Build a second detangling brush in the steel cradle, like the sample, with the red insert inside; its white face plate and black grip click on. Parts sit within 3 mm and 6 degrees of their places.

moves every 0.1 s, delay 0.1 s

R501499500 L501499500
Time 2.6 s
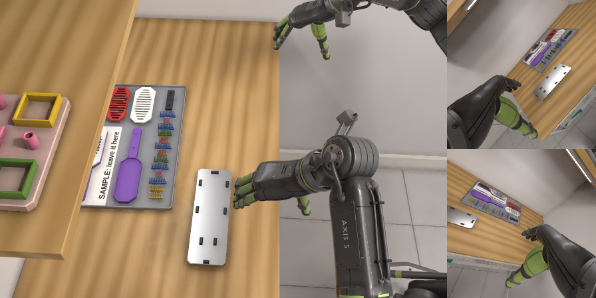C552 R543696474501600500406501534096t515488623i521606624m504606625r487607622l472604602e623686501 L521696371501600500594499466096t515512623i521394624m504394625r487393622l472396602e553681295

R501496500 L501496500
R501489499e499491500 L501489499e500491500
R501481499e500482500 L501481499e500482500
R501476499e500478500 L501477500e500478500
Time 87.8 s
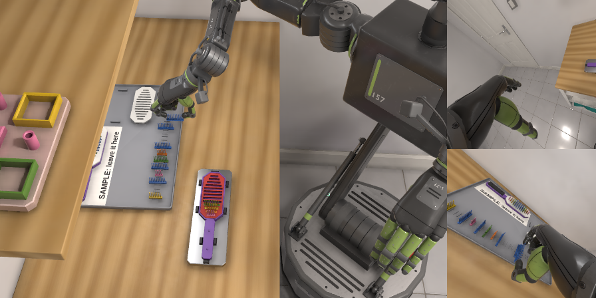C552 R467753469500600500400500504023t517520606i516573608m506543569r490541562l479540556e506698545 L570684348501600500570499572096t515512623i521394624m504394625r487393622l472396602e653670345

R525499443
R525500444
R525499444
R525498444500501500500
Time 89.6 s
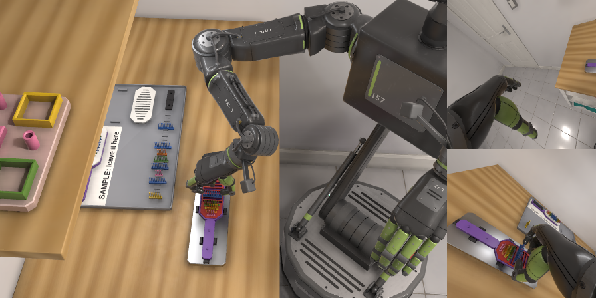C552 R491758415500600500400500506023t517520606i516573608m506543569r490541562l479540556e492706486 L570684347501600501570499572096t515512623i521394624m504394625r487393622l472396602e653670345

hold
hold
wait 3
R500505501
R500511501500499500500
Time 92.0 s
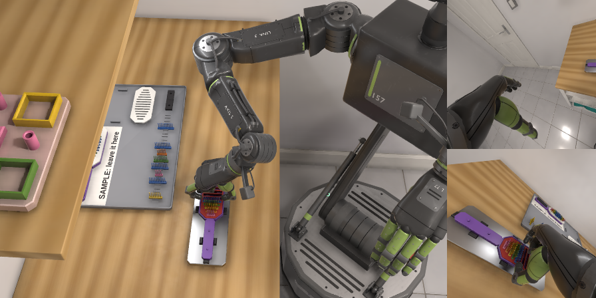C552 R491765415500600500400500505030t515516607i516577608m506543570r490541562l479540556e492709487 L570684347501600501570499572096t515512623i521394624m504394625r487393622l472396602e653670345

Rr500499503
hold
R501493501m500500501
R501484501r500500501
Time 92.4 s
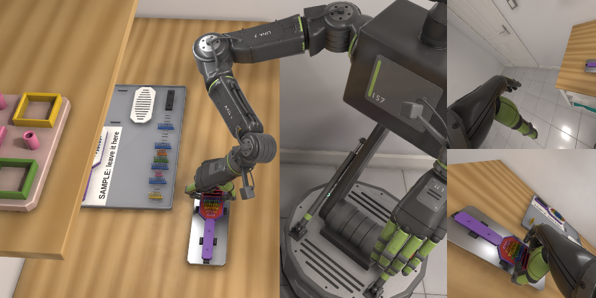C552 R491765415500600500400500505030t516516607i516578608m506543573r490540565l478539559e492709487 L570684347501600501570499572096t515512623i521394624m504394625r487393622l472396602e653670345

R496479510e497487511
R488480525
R481486540
R476493550
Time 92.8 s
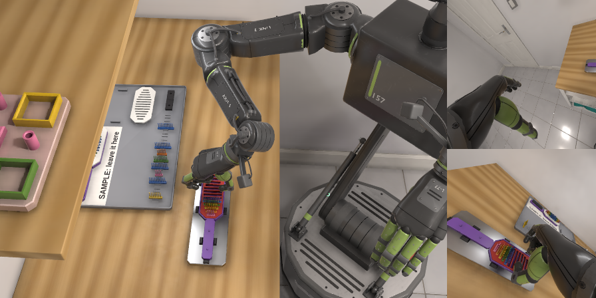C552 R489757420500600500400500505030t516516607i516578608m506543574r490540566l478539559e491705492 L570684347501600501570499572096t515512623i521394624m504394625r487393622l472396602e653670345

R473498555
R472500557e513492562
R472499556e518491560
R472498555e522491556
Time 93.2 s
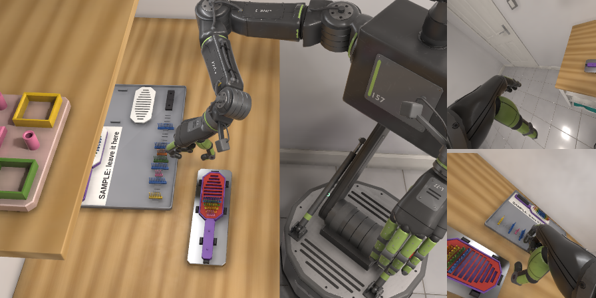C552 R476756443500600500400500505030t516516607i516578608m506543574r490540566l478539559e494702519 L570684348501600501570499572096t515512623i521394624m504394625r487393622l472396602e653670345

R473499555
R473499555
R476502549
R482510538
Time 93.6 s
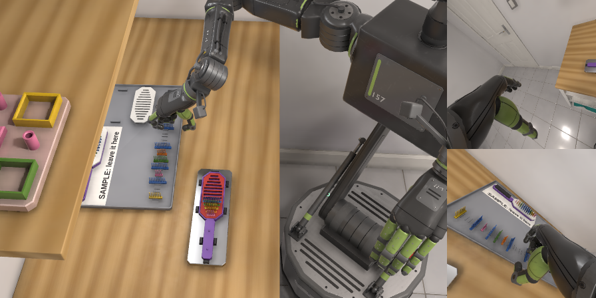C552 R463756467500600500400500505030t516516607i516578608m506543574r490540566l478539559e504699541 L570684347501600501570499572096t515512623i521394624m504394625r487393622l472396602e653670345

R489515524
R495516511
R499510502500499501500
R501504500
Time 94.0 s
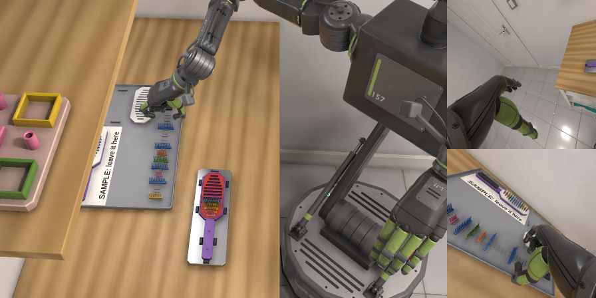C552 R457762479500600500400500505030t516516607i516578608m506543574r490540566l478539559e509697548 L570684348501600500570499572096t515512623i521394624m504394625r487393622l472396602e653670345

hold
hold
hold
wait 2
R501498498
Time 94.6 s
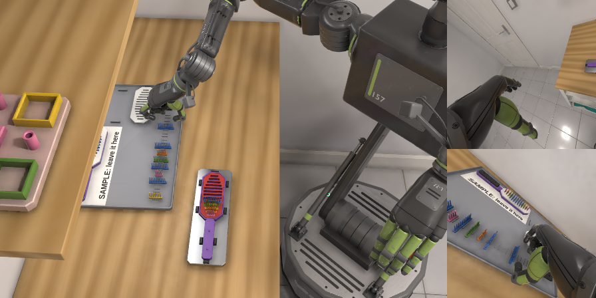C552 R457763479500600500400500504030t516516607i516578608m506543574r490540566l478539559e510697548 L570684348501600500570499572096t515512623i521394624m504394625r487393622l472396602e653670345

hold
hold
hold
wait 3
R502505500
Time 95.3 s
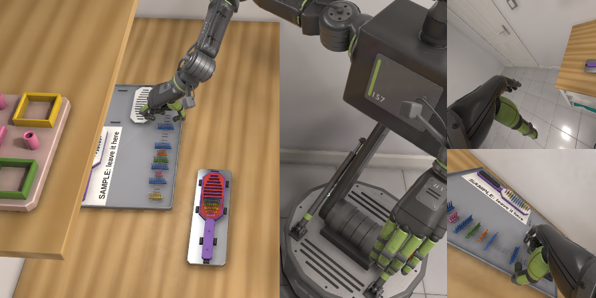C552 R457763478500600500400500504030t516516607i516578608m506543574r490540566l478539559e509698548 L570684348501600500570499572096t515512623i521394624m504394625r487393622l472396602e653670345

R502511500
R501512500
R501509500
R502505500
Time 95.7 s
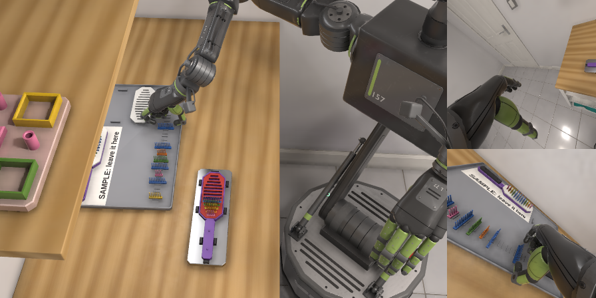C552 R457768478500600500400500504030t516516607i516578608m506543574r490540566l478539559e509698547 L570684347501600500570499572096t515512623i521394624m504394625r487393622l472396602e653670345

hold
R501499500
hold
Rt500505500i500495500
hold
Ri500495500
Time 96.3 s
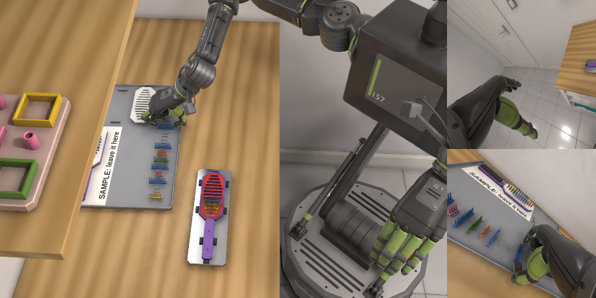C552 R457769478500600500400500504028t516517607i516577608m506543574r490540566l478539559e509698547 L570684347501600500570499572096t515512623i521394624m504394625r487393622l472396602e653670345

hold
Rt500500499i500498499m500500499r500500499
Rm500500498r500500497l501500498
Rt500501499i500498499m500500497
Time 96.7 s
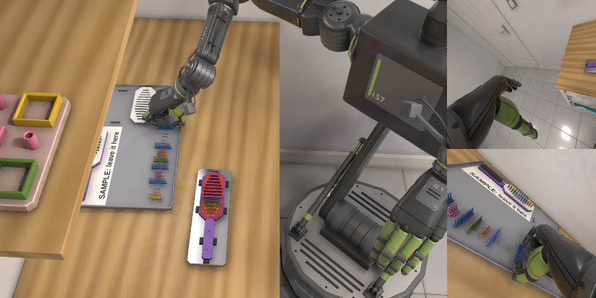C552 R457769478500600500400500504024t516519607i516574608m506543574r490540566l478539559e508698547 L570684347501600500570499572096t515512623i521394624m504394625r487393622l472396602e653670345

Rm500500497r500500497l500500498
hold
hold
R501489500
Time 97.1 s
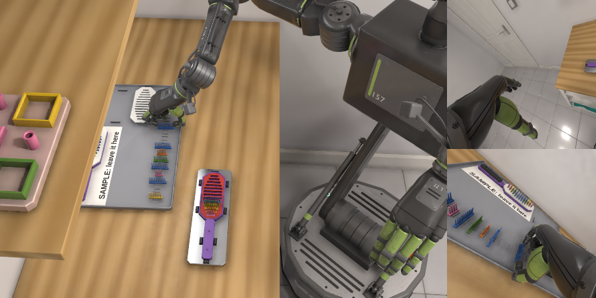C552 R457769478500600500400500504024t516520606i516573608m506543570r490540562l478539557e508698547 L570684347501600500570499572096t515512623i521394624m504394625r487393622l472396602e653670345

R502478499
R505467493m500500499r500501499l501501499
R510462483
R519473466
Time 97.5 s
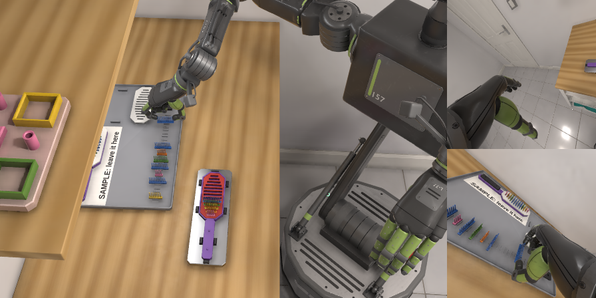C552 R459758476499600500400499505023t516520606i516573608m506543570r490541562l479540556e509697548 L570684348501600500570499572096t515512623i521394624m504394625r487393622l472396602e653670345

R526488452
R529497446500501499500e471507455
R530499444e472504449
R530498445500501500500e475504444
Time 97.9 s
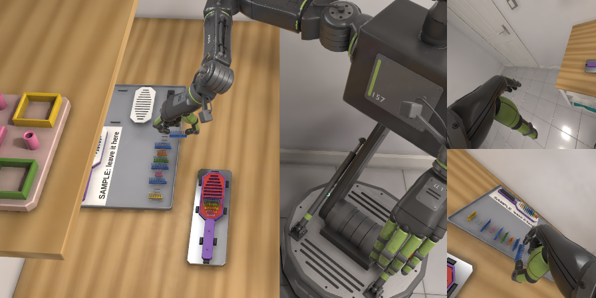C552 R470754456500600500400500505023t516520606i516573608m506543569r490541561l479540556e500700535 L570684347501600500570499572096t515512623i521394624m504394625r487393622l472396602e653670345

R530499446
R530499446500501500500
R530499448
R526501454
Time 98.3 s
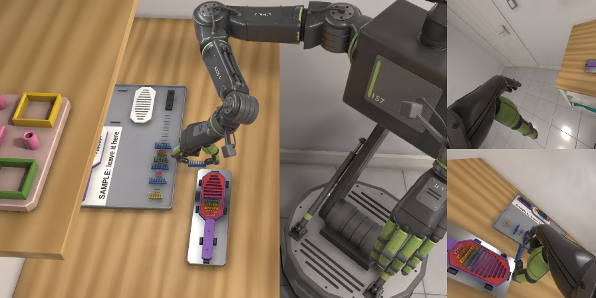C552 R483753432500600500400500507023t516520606i516573608m506543569r490541561l479540556e491702509 L570684347501600500570499572096t515512623i521394624m504394625r487393622l472396602e653670345

R521504463500501500500
R513508478
R506511491
R501507499e501500496
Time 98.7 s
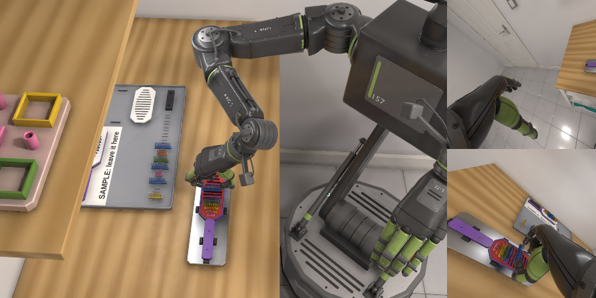C552 R491756418500600500400500508023t516520606i516573608m506543569r490541561l479540556e491706489 L570684347501600501570499572096t515512623i521394624m504394625r487393622l472396602e653670345

R500502501
hold
R501500501
hold
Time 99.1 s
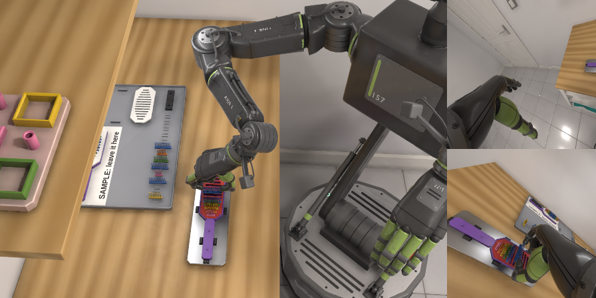C552 R491758418500600500400500508023t516520606i516573608m506543569r490541561l479540556e491706489 L570684347501600500570499572096t515512623i521394624m504394625r487393622l472396602e653670345

hold
hold
R500499502
hold
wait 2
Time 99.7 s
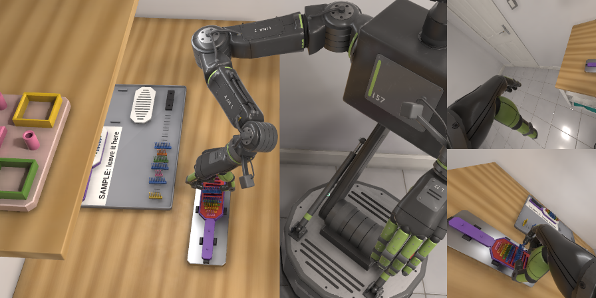C552 R491758418500600500400500508023t516520606i516573608m506543569r490541561l479540556e491706489 L570684347501600501570499572096t515512623i521394624m504394625r487393622l472396602e653670345

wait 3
R501505500500501500500
R501511500
R501512500500501500500
R501510501
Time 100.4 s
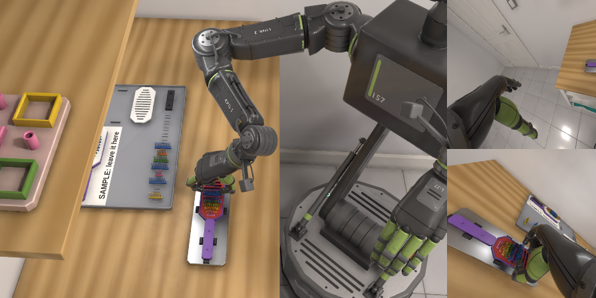C552 R491761418500600500400500509023t516520606i516573608m506543569r490541561l479540556e491707488 L570684347501600501570499572096t515512623i521394624m504394625r487393622l472396602e653670345

R501507501
R500505501
hold
hold
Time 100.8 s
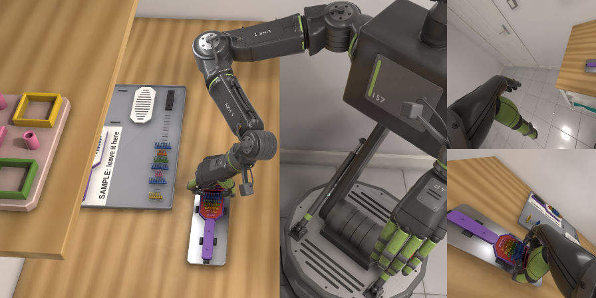C552 R491765418500600500400500509023t516520606i516573608m506543569r490541561l479540556e492709488 L570684347501600501570499572096t515512623i521394624m504394625r487393622l472396602e653670345

hold
Ri500499500
Ri500499500
Rt498498501i500502500
Rt499496502i500504500
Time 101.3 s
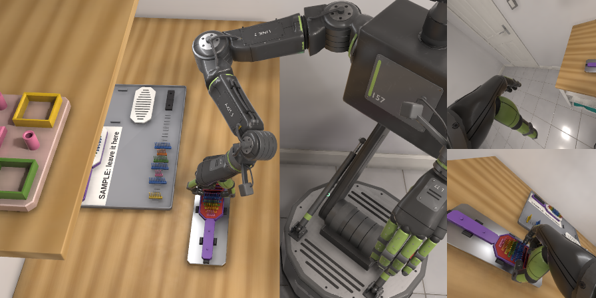C552 R491765418500600500400500509024t516520606i516574608m506543569r490541561l479540556e492709488 L570684347501600501570499572096t515512623i521394624m504394625r487393622l472396602e653670345

hold
Rt501498500i500503500m500500501r500500501l500500501
Rm500500503r500500502l500500502
Rm500500504r500499503l500499502
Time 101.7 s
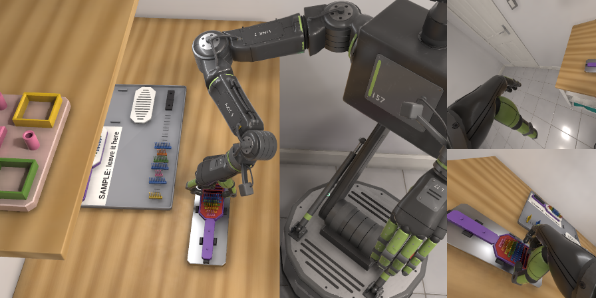C552 R491765418500600500400500509029t516516608i516578608m506543570r491541562l479540556e492709488 L570684347501600501570499572096t515512623i521394624m504394625r487393622l472396602e653670345

Rr500500502l500499502
Rr499500502
Rm500500501l500500501
Rl500500501
R501494500t500499500r500500501
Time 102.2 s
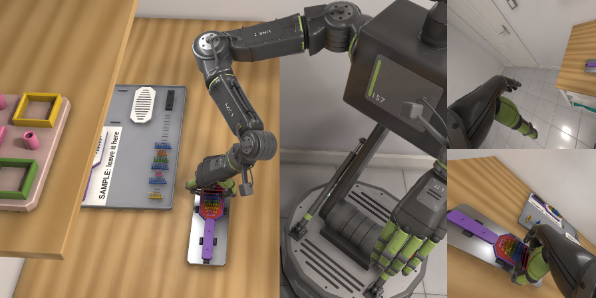C552 R491765418500600500400500509030t516516607i516578608m506543574r490541565l479539559e492709488 L570684347501600501570499572096t515512623i521394624m504394625r487393622l472396602e653670345

R501485500
R495479508
R485479521500499500500
R476485534e498486541
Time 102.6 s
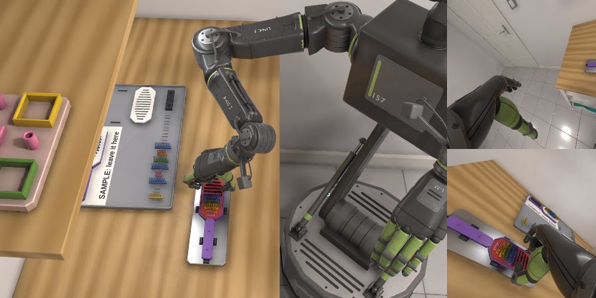C552 R490758420500600500400500509031t516515607i516578608m506543574r490540566l478539560e491707490 L570684347501600501570499572096t515512623i521394624m504394625r487393622l472396602e653670345

R468493543500499500500
R464498548500499500500
R463499549500498500500
R464499548
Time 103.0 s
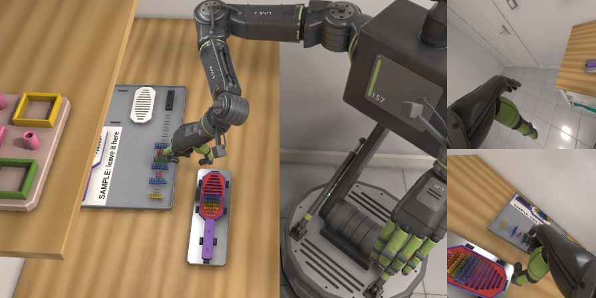C552 R475756439500600500400500507031t516515607i516578608m506543574r490540566l478539560e492703511 L570684347501600501570499572096t515512623i521394624m504394625r487393622l472396602e653670345

R465499548500499500500
R469503542
R476511532500499501500
R485515520
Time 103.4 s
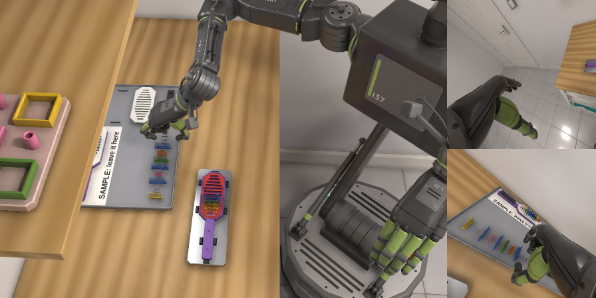C552 R459757458501600500400501505031t516515607i516578608m506543574r490540566l478539560e498701531 L570684348501600500570499572096t515512623i521394624m504394625r487393622l472396602e653670345

R494515509
R500510502
R501504500
hold
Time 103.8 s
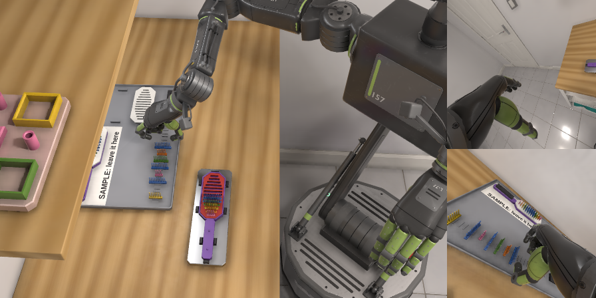C552 R456763461500600500400500505031t516515607i516578608m506543574r490540566l478539560e500702535 L570684347501600501570499572096t515512623i521394624m504394625r487393622l472396602e653670345

hold
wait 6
R502498499
hold
hold
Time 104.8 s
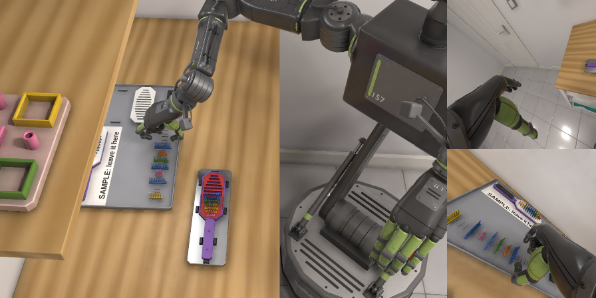C552 R457763461500600500400500505031t516515607i516578608m506543574r490540566l478539560e500702534 L570684347501600500570499572096t515512623i521394624m504394625r487393622l472396602e653670345

hold
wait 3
R501505500t500501500
R501511501500499500500
R501512501
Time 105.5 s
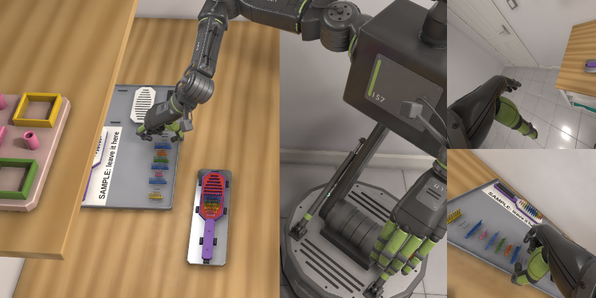C552 R457765461500600500400500504030t516516607i516578608m506543574r490540566l478539560e500702534 L570684347501600500570499572096t515512623i521394624m504394625r487393622l472396602e653670345

R501509500
R502505500
hold
hold
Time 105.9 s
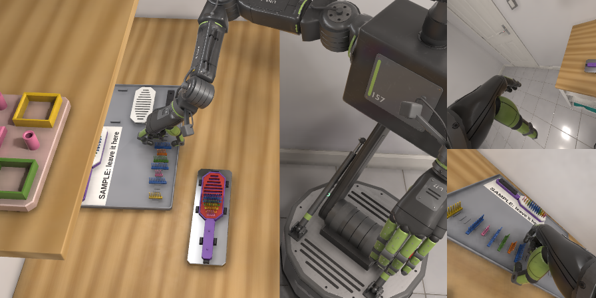C552 R457769461500600500400500504030t516516607i516578608m506543574r490540566l478539560e500703534 L570684347501600500570499572096t515512623i521394624m504394625r487393622l472396602e653670345

hold
Rt500504499i500495500
hold
Rt500506500i500495500
Rt501504500i501495500
Rt500500499i500498499
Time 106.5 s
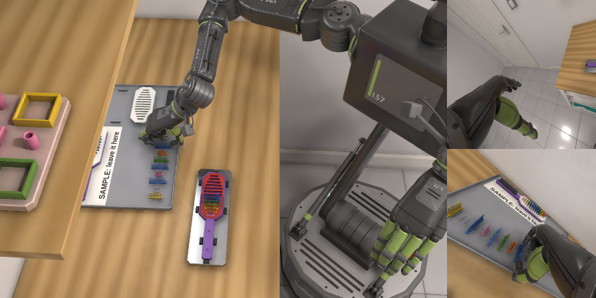C552 R457769461500600500400500504024t516520607i516574608m506543574r490540566l478539560e500703534 L570684347501600500570499572096t515512623i521394624m504394625r487393622l472396602e653670345

Rt500500499m500500498r500500498l501500498
Rm500500497r500500497
Rt500502500i500498500r500500497l500500497
Rm500500498
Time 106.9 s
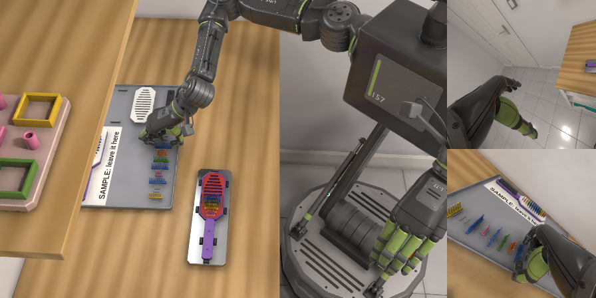C552 R457769461500600500400500504024t516520606i516573607m506543572r490540564l479539558e500703534 L570684347501600500570499572096t515512623i521394624m504394625r487393622l472396602e653670345

hold
hold
R501489500
R501479499e500492502
R506468494
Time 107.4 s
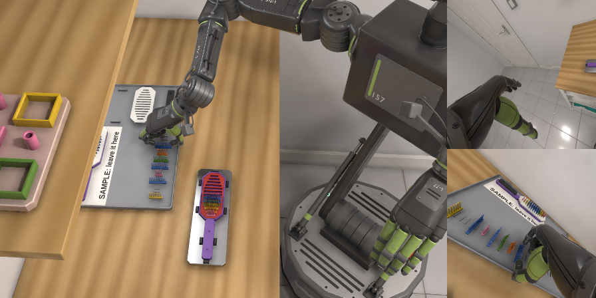C552 R457767461500600500400500504023t516520607i516573608m506543570r490540562l478539556e500703534 L570684347501600500570499572096t515512623i521394624m504394625r487393622l472396602e653670345

R512463487
R524473472
R534487459
R538496453500501500500e482502455
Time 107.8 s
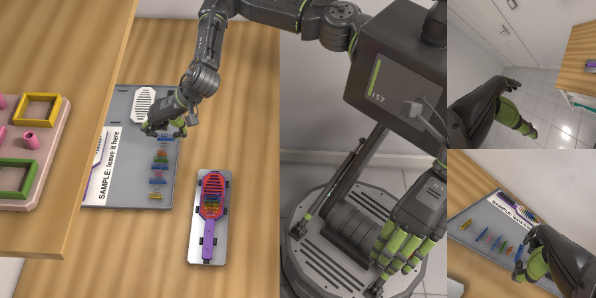C552 R462754455500600500400500504023t516520607i516573608m506543570r490540562l478539556e498700530 L570684348501600500570499572096t515512623i521394624m504394625r487393622l472396602e653670345

R539499453e484502452
R540499454
R539499455500501499500
R533502461
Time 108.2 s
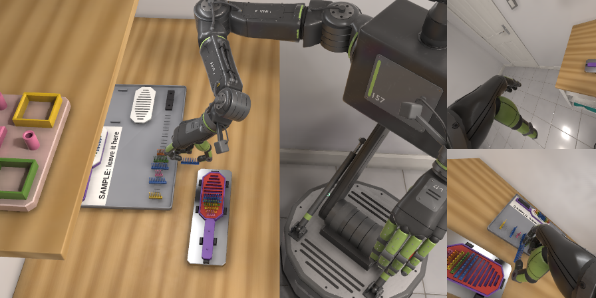C552 R479753434499600500400499505023t516520607i516573608m506543570r490540562l478539556e491702509 L570684347501600500570499572096t515512623i521394624m504394625r487393622l472396602e653670345

R527504469
R516508482
R506510493
R502507499
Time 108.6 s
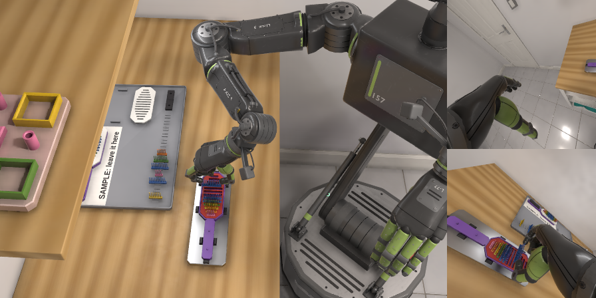C552 R491756421500600500400500506023t516520607i516573608m506543570r490540562l478539556e491705492 L570684347501600501570499572096t515512623i521394624m504394625r487393622l472396602e653670345

hold
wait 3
R500499501
hold
hold
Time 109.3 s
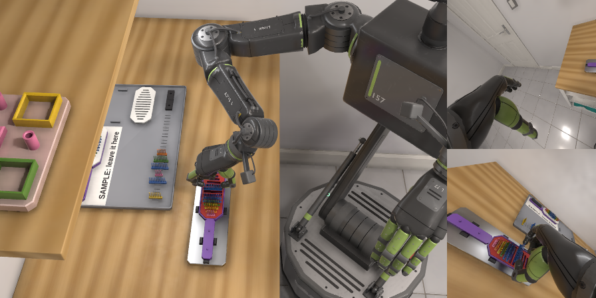C552 R492758420500600500400500506023t516520607i516573608m506543570r490540562l478539556e491706492 L570684347501600501570499572096t515512623i521394624m504394625r487393622l472396602e653670345

R500499501
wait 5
R500505501
R500511501
R500512500e500502500
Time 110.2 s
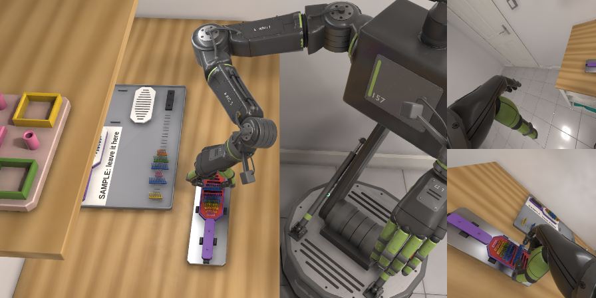C552 R491759420500600500400500506023t516520607i516573608m506543570r490540562l478539556e491707492 L570684347501600501570499572096t515512623i521394624m504394625r487393622l472396602e653670345

R501511500
R501508501
R501505501
hold
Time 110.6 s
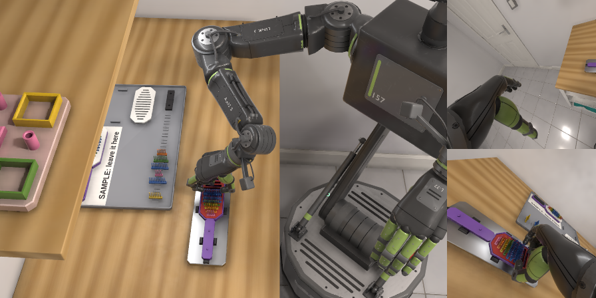C552 R491764420500600500400500506023t516520607i516573608m506543570r490540562l478539556e491708492 L570684347501600501570499572096t515512623i521394624m504394625r487393622l472396602e653670345

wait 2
Rt500501500i500499500
Rt500499500i500499500
Rt500498500i500502500
Rt498496501i500504500
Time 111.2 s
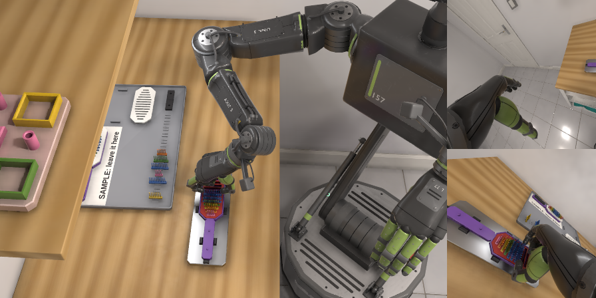C552 R491764420500600500400500506024t516519607i516573608m506543570r490540562l478539556e491708492 L570684347501600501570499572096t515512623i521394624m504394625r487393622l472396602e653670345

Rt498496501i500504500
Rt500498500i500503500m500500501r500500501l500500501
Rm500500502r500500502l500500502
Ri500501499m500500503
Rr500500502l501500502
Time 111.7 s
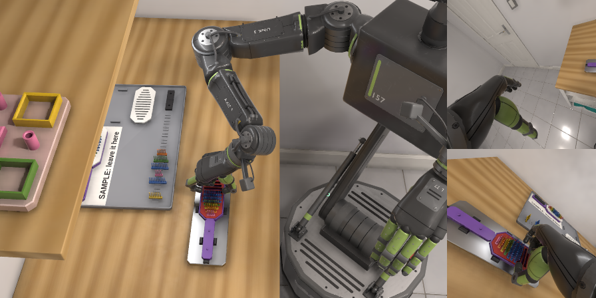C552 R491764420500600500400500506030t516515607i516578608m506543572r490540564l478539558e491708492 L570684347501600501570499572096t515512623i521394624m504394625r487393622l472396602e653670345

Rm500500502r500500502
R501494501
R501485501
R493479505
R480480515
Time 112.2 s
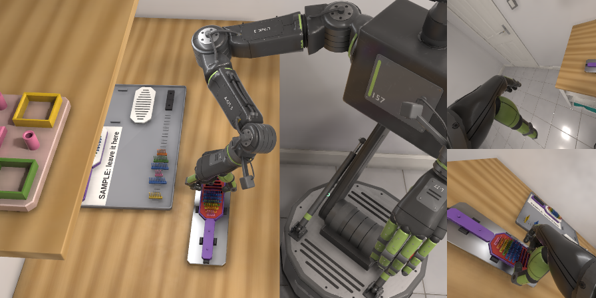C552 R491762420500600500400500505030t516515607i516578607m506543574r490540566l479539559e491707492 L570684347501600501570499572096t515512623i521394624m504394625r487393622l472396602e653670345

R466485525
R456492532500499500500e502490540
R452498535e505493541
R452499535e506494536
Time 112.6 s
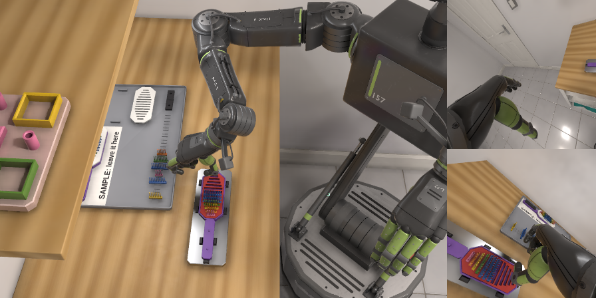C552 R477756429500600500400500505030t516515607i516578607m506543574r490540566l479539559e491703505 L570684347501600501570499572096t515512623i521394624m504394625r487393622l472396602e653670345

R457503531
R467511525
R480514515
R491515507
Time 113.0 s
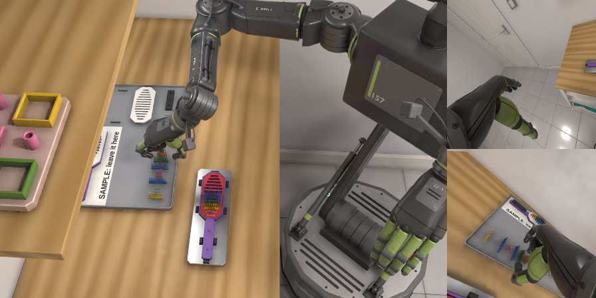C552 R458758442501600500400501504030t516515607i516578607m506543574r490540566l479539559e493702518 L570684347501600500570499572096t515512623i521394624m504394625r487393622l472396602e653670345

R498511502500500501500
hold
hold
hold
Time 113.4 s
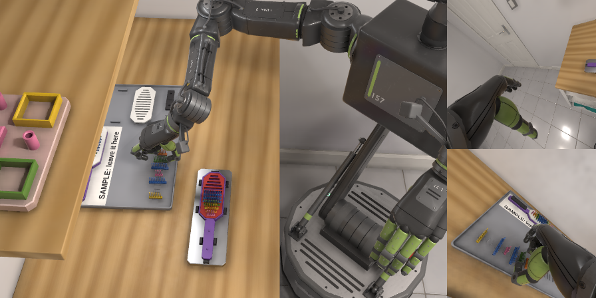C552 R456763444500600500400500505030t516515607i516578607m506543574r490540566l479539559e494704519 L570684347501600500570499572096t515512623i521394624m504394625r487393622l472396602e653670345

hold
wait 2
R502499499
hold
hold
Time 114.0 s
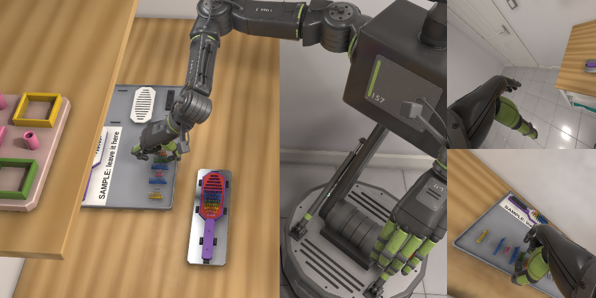C552 R456763444500600500400500505030t516515607i516578607m506543574r490540566l479539559e494704519 L570684347501600500570499572096t515512623i521394624m504394625r487393622l472396602e653670345

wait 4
R501505501
R501511501500499500500
R501512500
R501509500
